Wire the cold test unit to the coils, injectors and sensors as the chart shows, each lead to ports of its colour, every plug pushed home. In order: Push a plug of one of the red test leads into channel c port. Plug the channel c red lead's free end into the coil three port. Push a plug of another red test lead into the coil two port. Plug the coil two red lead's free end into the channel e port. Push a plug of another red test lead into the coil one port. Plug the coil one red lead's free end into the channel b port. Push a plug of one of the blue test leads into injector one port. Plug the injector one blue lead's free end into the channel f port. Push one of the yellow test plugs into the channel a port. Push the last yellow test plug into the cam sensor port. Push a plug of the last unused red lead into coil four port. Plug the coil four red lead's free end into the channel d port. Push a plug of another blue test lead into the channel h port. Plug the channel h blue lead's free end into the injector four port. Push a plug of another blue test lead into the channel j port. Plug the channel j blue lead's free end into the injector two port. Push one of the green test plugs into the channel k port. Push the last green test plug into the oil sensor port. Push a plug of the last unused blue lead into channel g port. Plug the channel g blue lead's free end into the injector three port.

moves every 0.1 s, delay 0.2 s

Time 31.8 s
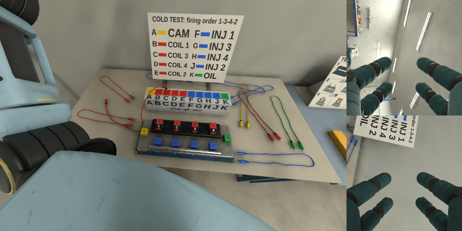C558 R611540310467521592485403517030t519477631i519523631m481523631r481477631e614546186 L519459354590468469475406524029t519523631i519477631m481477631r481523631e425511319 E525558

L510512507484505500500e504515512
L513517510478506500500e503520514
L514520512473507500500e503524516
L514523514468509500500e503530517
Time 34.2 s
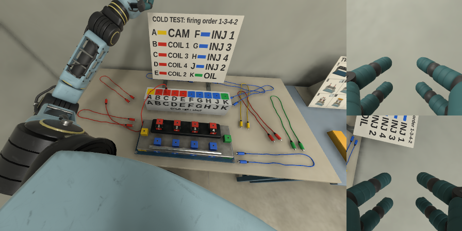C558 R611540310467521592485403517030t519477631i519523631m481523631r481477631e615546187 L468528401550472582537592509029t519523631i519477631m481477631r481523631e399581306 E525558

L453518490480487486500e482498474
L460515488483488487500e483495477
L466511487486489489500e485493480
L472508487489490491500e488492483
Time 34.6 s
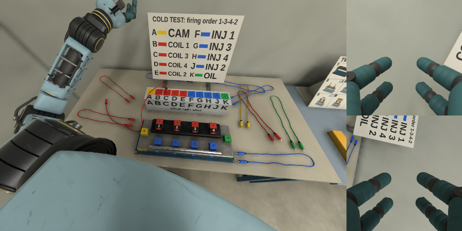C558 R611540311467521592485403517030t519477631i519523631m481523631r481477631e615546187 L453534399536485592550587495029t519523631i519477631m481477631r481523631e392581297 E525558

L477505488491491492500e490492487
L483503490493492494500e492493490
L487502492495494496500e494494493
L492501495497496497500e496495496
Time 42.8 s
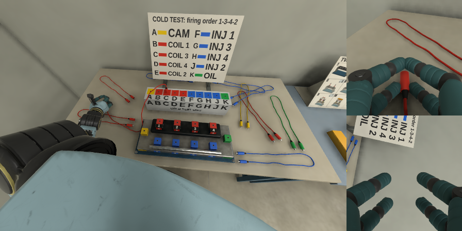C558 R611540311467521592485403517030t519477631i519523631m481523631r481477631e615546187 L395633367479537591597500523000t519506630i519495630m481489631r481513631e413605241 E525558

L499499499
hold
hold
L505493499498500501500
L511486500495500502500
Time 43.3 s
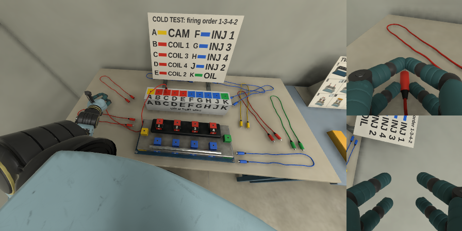C558 R611540311467521592485403517030t519477631i519523631m481523631r481477631e615546187 L395631367479537591597500523000t519506630i519496630m481489631r481513631e412605241 E525558

L522479501491501504500
L533476501487502506500e490499513
L544475502483502507500e488502524
L552476503481503507500e487505537
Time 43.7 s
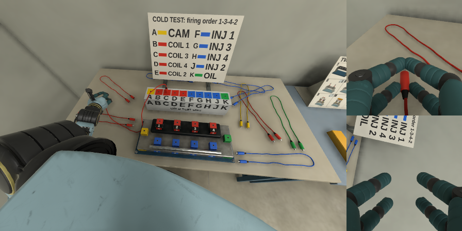C558 R611540311467521592485403517030t519477631i519523631m481523631r481477631e615546187 L399626367478542588597505522000t519506630i519496630m481489631r481513631e411605243 E525558

L558477504480503507500e489507550
L561478503480504507500
L562478501480505507500
L562479498480505506500
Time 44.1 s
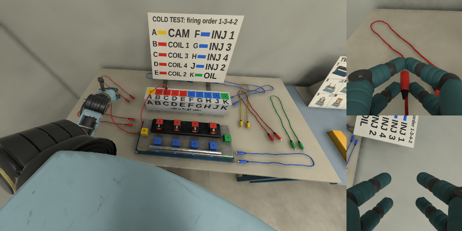C558 R611540311467521592485403517030t519477631i519523631m481523631r481477631e615546187 L420618368476560577597519516000t519506630i519496630m481489631r481513631e408607257 E525558

L561479493481505505500e512503570
L559480488482505504500e519500566
L549483486485505504500e521499554
L540486486488504503500e517496544
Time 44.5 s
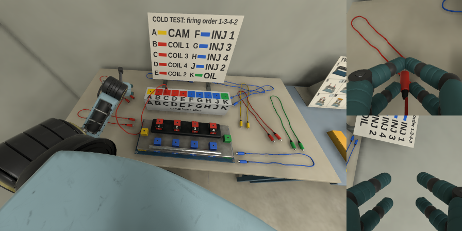C558 R611540311467521592485403517030t519477631i519523631m481523631r481477631e615546187 L441612366475573563596528505000t519506630i519496630m481489631r481513631e411609279 E525558

L536488488490505501500e492475549
L536490488490505501500e464438564
L537492483488505501500e462415573
L537494478484504502500e480410571
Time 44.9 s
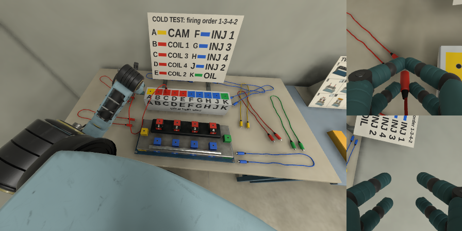C558 R611540311467521592485403517030t519477631i519523631m481523631r481477631e614546187 L455607361477579556595531496000t519506630i519496630m481489631r481513631e410601297 E525558

L540495473481503502500e505423562
L545494471479504502500e524437553
L550494470479506502500e536453544
L553494469478507501500e546463537
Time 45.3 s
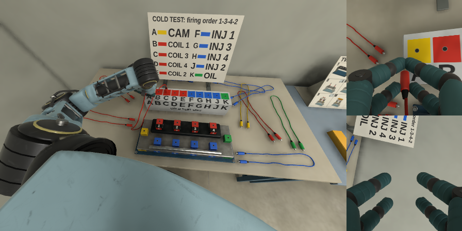C558 R611540311467521592485403517030t519477631i519523631m481523631r481477631e615546187 L468606354476586544593533487000t519506630i519496630m481489631r481513631e410575319 E525558

L555494469478508500500e550474530
L556494469478509499500e552483523
L557494469478509498500e552481519
L557494469478509498500e550479515
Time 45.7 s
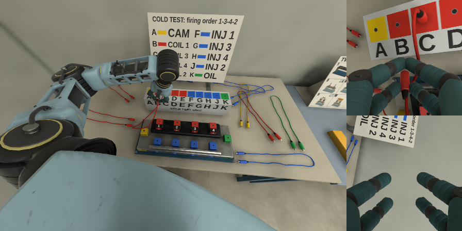C558 R611540310467521592485403517030t519477631i519523631m481523631r481477631e614546187 L485605343476594525591530472000t519506630i519496630m481489631r481513631e425566330 E525558

L556494469478509497500e548472512
L556494469478510496500e546471508
L554495470479509495500e544472504
L551496471480509494500e544479500
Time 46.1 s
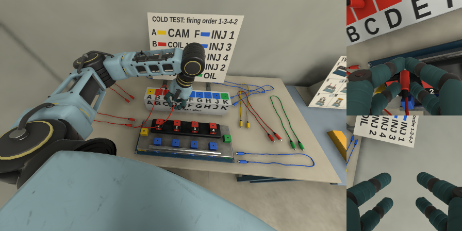C558 R611539310467521592485403517030t519477631i519523631m481523631r481477631e614546186 L507603331479598500586519453000t519506630i519496630m481489631r481513631e442557335 E525558

Re501500501 L543497476483507495500e536486498
L535499481486506495500e528495497
L523500487491503496500
L512500493
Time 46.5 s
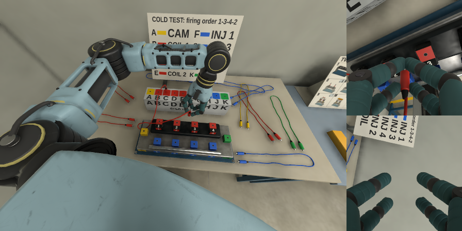C558 R611540310467521592485403517030t519477631i519523631m481523631r481477631e614546186 L521602323481597483582506444000t519506630i519496630m481489631r481513631e455552334 E525558

L504500497498500498500
hold
hold
hold
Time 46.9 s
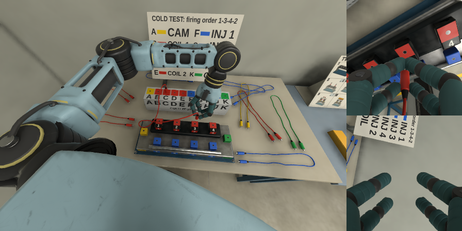C558 R611539310467521592485403517030t519477631i519523631m481523631r481477631e614546187 L525602321483596478581501442000t519506630i519496630m481489631r481513631e458552334 E525558

hold
hold
L498507500499500500500t500488494i500519489m500522489r500478490
L498515500498499501500t500480488i500531478m500534478r500466479
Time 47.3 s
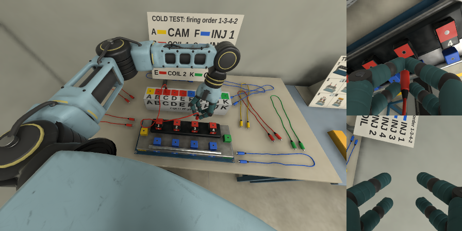C558 R611539310467521592485403517030t519477631i519523631m481523631r481477631e614546187 L525602321484596478582500442000t519506630i519496630m481489631r481513631e458552334 E525558

L498521501t500474483i500537468m500540469r500460470
L499522501498499501500r500460470
L499519500t500475483
L499515500m500540469
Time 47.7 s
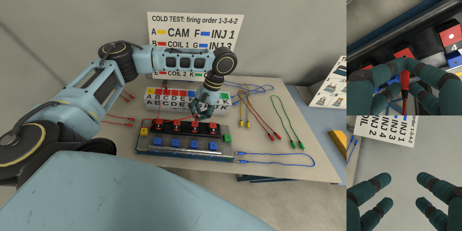C558 R611539310467521592485403517030t519477631i519523631m481523631r481477631e614546187 L525608321483595475582500443000t519506629i519496630m481490631r481512630e458555334 E525558

L498511499
L498508499
hold
L499502500
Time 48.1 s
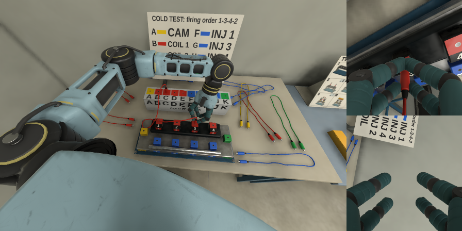C558 R611539310467521592485403517030t519477631i519523631m481523631r481477631e614546187 L525612321482595475582500443000t519505629i519496630m481490631r481513630e458557334 E525558

hold
hold
hold
L499502500
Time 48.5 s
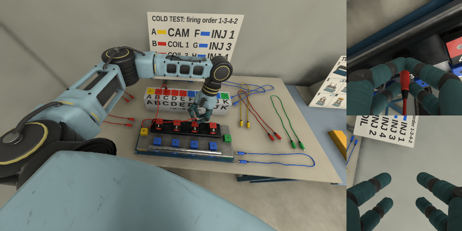C558 R611539310467521592485403517030t519477631i519523631m481523631r481477631e614546187 L525613321482595475582500443000t519505629i519496630m481490631r481513630e458557334 E525558

L500504500
L500507501
L500509501
L499511501r500460470
L499512500
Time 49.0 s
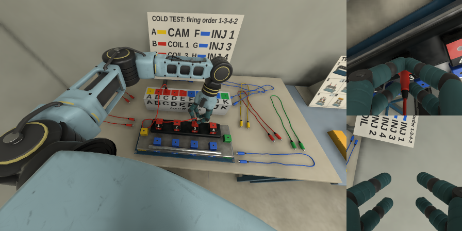C558 R611539310467521592485403517030t519477631i519523631m481523631r481477631e614546187 L526614322482595475582500443000t519505629i519496630m481490631r481512630e459558334 E525558

L499511500
hold
Lm500540469
hold
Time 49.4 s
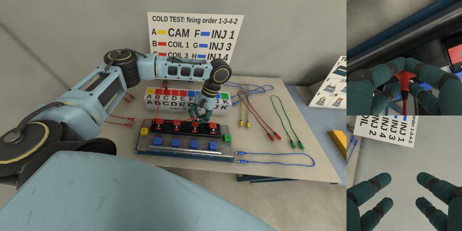C558 R611539311467521592485403517030t519477631i519523631m481523631r481477631e615546187 L526616322482595474582500443000t519505629i519496630m481490630r481512630e459559334 E525558

hold
L498501499
L498496499501499500500
L498496499
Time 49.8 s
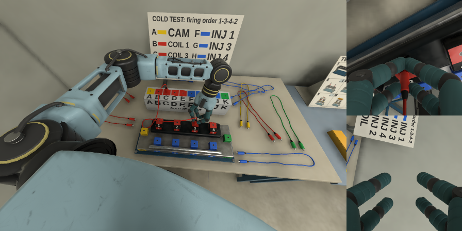C558 R611539311467521592485403517030t519477631i519523631m481523631r481477631e615546187 L526615322482595474582500443000t519505629i519496630m481490630r481512630e459559334 E525558

hold
hold
Li500536469
L499497499t500484490i500526480m500530480r500470481
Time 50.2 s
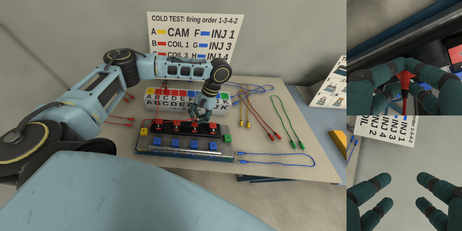C558 R611539310467521592485403517030t519477631i519523631m481523631r481477631e614546186 L525615321482595475583500444000t519505629i519496630m481490631r481512630e458559333 E525558

Lt500503499i500502496m500508495r500491495
Lt500516502i500483501m500490500r500508500
Lt500516502i500481502m500487500r500511501
Lt500513502m500487501r500512501
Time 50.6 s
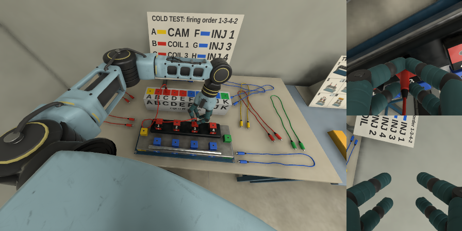C558 R611539310467521592485403517030t519477631i519523631m481523631r481477631e614546186 L525615321482595475583500443000t519510629i519494629m481487630r481514630e458558333 E525558

Lm500492501r500507501
Lm500498500r500502500
L499498501
L504488507m500501500
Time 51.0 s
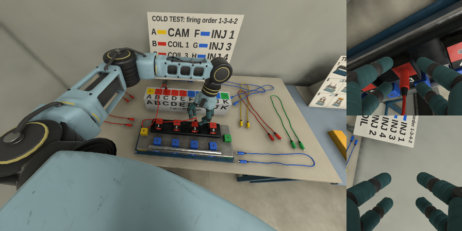C558 R611539310467521592485403517030t519477631i519523631m481523631r481477631e614546187 L526614322482595475583500444029t519523631i519478631m481476631r481524631e459558333 E525558

L510476515
L514467521
L515464523
L515463523
